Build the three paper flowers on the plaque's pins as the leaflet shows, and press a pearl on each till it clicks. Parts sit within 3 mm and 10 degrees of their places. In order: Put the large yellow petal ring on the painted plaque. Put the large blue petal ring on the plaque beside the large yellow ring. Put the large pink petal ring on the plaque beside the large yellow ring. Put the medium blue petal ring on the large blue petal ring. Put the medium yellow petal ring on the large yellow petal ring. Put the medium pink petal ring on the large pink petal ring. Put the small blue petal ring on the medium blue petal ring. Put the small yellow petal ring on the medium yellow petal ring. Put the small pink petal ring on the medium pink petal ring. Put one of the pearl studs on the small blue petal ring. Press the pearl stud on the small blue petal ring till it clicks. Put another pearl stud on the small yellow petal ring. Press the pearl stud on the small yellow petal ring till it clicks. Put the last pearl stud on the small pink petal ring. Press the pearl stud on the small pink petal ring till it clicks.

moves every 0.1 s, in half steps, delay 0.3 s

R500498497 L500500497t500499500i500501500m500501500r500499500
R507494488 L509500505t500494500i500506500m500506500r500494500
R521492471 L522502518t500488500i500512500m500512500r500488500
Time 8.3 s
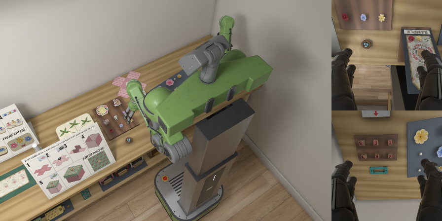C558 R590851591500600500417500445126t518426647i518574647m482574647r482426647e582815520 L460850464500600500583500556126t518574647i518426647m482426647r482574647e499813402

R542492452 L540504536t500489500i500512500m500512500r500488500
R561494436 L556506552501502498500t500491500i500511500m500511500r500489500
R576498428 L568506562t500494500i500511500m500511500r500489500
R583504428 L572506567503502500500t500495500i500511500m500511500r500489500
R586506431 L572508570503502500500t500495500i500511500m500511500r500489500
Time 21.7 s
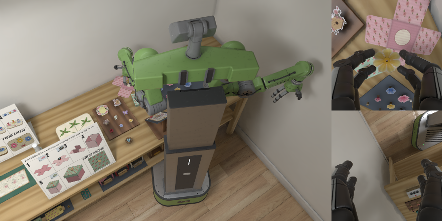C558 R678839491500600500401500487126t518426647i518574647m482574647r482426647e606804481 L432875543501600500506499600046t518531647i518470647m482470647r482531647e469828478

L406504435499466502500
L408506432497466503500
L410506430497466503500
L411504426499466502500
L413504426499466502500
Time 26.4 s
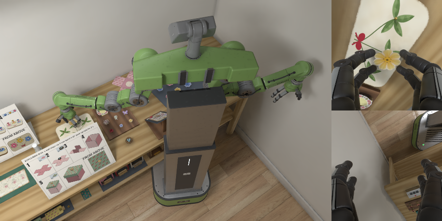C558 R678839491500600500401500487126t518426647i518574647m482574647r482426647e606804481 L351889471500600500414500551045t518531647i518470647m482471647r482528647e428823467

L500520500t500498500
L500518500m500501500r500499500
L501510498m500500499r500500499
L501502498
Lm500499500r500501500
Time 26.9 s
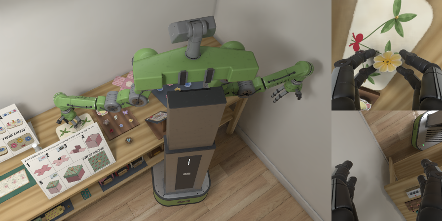C558 R678839491500600500401500487126t518426647i518574647m482574647r482426647e606804481 L351893471500600500414501551043t518530647i518471647m482472647r482529647e427824467

hold
hold
Lt500503500i500497500m500497500r500503500
Lt500507500i500492500m500493500r500507500
Lt500510500i500489500m500490500r500510500
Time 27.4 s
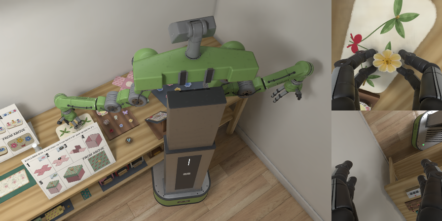C558 R678839491500600500401500487126t518426647i518574647m482574647r482426647e606804481 L351894471500600500414500551042t518529647i518471647m482471646r482529646e428824467

Lt500508500
hold
hold
hold
L500498500r500501500
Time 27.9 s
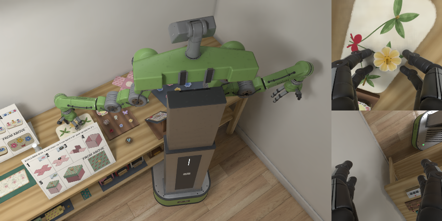C558 R678839491500600500401500487126t518426647i518574647m482574647r482426647e606804481 L351894471500600500414500551061t518539647i518462647m482462646r482538646e428824467

L500486500
L501474498
L501468498
L503472500
L500482500
L500492500
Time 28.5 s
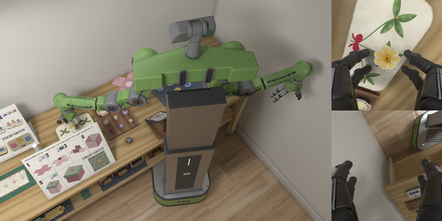C558 R677839491500600500401500487126t518426647i518574647m482574647r482426647e606804481 L351890471500600500414500551063t518540647i518461647m482461646r482539646e428824467

hold
hold
L498498496500496500500t500501500i500499500m500498500r500501500
L496498492500490500500
L496500486500486500500m500499500
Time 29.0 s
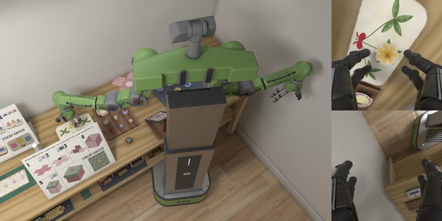C558 R678839491500600500401500487126t518426647i518574647m482574647r482426647e606804481 L351887471500600500414500551063t518540647i518461647m482461646r482539646e428823467

L496506483500484500500
L496508486502486501500
L496508492502490501500
L498514496500494500500
L500522497
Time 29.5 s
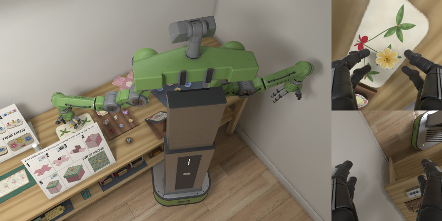C558 R678839491500600500401500487126t518426647i518574647m482574647r482426647e606804481 L350888468500600500408500540065t518540647i518460647m482460646r482540646e427823466

L503526500
L500522500
L500512500
hold
L503500500
